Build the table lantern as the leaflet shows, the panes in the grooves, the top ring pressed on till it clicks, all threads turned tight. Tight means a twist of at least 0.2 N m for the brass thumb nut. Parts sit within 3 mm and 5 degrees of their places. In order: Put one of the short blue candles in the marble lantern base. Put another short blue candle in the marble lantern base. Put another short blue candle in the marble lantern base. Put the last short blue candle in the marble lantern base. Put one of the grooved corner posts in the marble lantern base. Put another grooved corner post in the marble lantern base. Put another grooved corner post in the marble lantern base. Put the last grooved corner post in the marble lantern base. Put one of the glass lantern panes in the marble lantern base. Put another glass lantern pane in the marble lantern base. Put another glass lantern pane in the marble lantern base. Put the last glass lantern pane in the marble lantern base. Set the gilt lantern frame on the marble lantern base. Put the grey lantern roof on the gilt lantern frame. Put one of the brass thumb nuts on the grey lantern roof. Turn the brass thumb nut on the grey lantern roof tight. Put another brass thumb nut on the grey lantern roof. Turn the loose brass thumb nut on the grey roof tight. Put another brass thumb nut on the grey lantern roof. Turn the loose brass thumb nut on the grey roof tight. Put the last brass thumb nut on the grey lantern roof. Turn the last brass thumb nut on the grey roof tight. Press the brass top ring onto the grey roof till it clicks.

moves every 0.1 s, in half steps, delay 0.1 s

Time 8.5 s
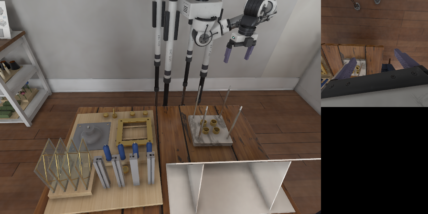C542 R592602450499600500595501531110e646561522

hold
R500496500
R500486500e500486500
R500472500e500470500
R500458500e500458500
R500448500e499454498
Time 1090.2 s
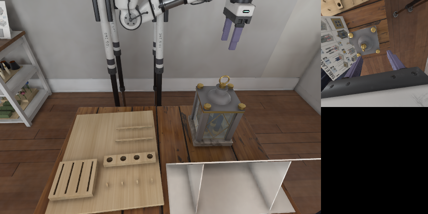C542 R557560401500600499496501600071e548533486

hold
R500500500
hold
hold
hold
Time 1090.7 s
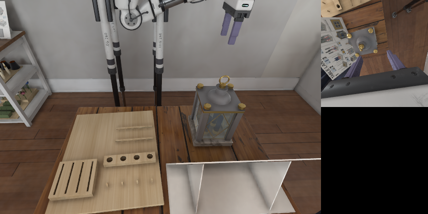C542 R557559404499600499496501600071e547532488

hold
hold
hold
hold
hold
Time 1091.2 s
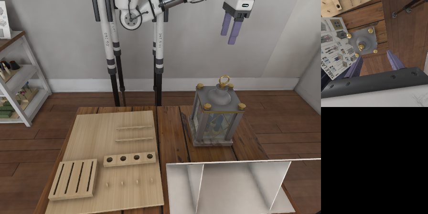C542 R557559404499600499496501600071e547532488

done
